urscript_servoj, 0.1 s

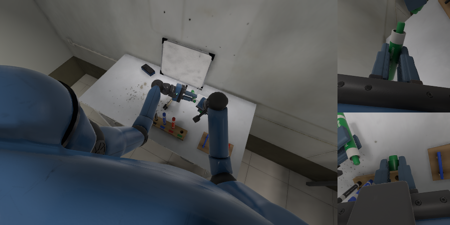R joints -28 13 111 0 -103 40, 508 8 952, 32 16 -94, -17 -96 -22, 19. L joints 9 17 75 76 -88 31, 579 78 941, 20 -95 -24, -51 11 -85, 19. Torso joints 695. Base. Camera 90 27 1604, 45 19 -87, 40 -92 0
servoj([-0.4838, 0.2309, 1.9290, -0.0057, -1.7976, 0.6914]) # right
rq_move(204) # right
servoj([0.1605, 0.2960, 1.3036, 1.3233, -1.5299, 0.5355]) # left
rq_move(204) # left
set_torso([0.695])
set_base([0.000, 0.000, 0.0000])

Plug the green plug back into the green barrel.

servoj([-0.4288, 0.2395, 1.9295, 0.1573, -1.8191, 0.5822]) # right
rq_move(255) # right
servoj([0.1591, 0.3303, 1.2601, 1.3156, -1.5831, 0.4313]) # left
rq_move(255) # left
